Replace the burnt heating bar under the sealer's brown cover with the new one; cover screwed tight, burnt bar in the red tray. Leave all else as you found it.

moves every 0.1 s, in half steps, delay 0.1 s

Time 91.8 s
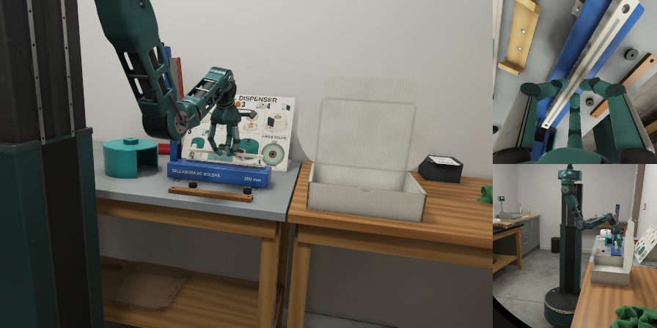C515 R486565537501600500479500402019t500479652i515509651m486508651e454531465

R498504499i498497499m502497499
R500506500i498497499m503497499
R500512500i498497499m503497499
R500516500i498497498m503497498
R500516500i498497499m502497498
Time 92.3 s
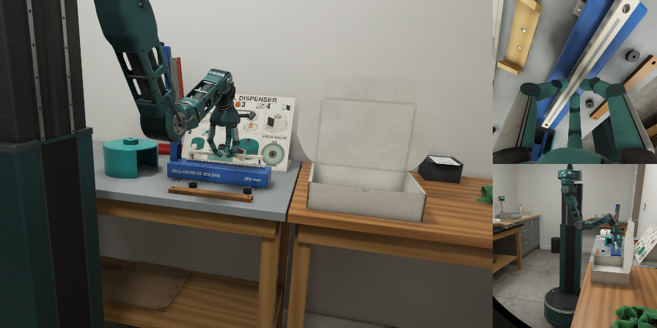C515 R485566537502600502480502402019t500479652i515509651m486508652e453531463

R500516498i499497499m502497498
R500514498502500500500i499497499m502497499
R500512500i499497499m502497499
R500508500i499497499m502497499
R500504500i499497499m502497499
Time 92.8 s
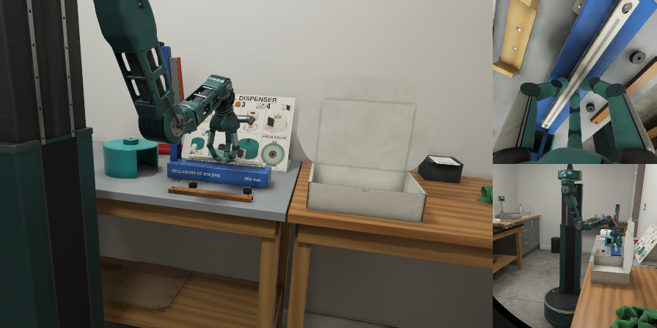C515 R485570537502600502480503402019t500479652i515509651m486508652e453532462

R500502500i499497499m502497499
Ri499497499m502497499
Ri499497499m502497499
Ri499497499m502497499
Rt500504499i499498499m501497499
Rt500501500i500499500m500499500
Rt500499500i501500500m499500500
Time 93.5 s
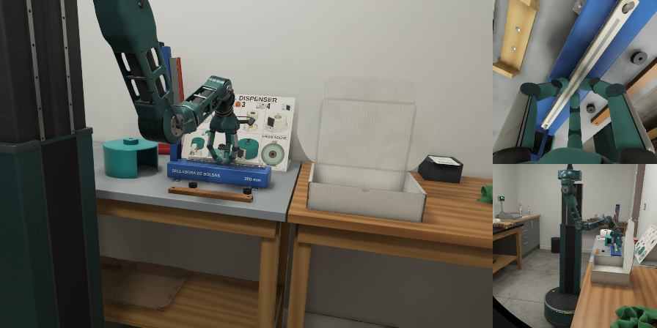C515 R485571537502600503480503402019t500479652i515509651m486508651e453532462

R500500500i501501500m499501500
Rt500499499i502501500m498501500
Rt500498499i503502500m497502500
Rt500494500i506504501m492505501
Rt500493500i508504501m488507501
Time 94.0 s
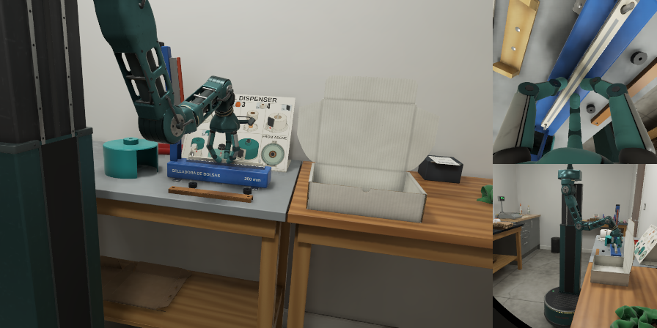C515 R485571537502600502480503402024t500477652i517510651m485509651e453532462

Rt500496500m489506501
Rt500499500i504502500m495503501
R500496500t500498500i504502500m498501500
R500482500t500492500i508505500m494503500
R501466496
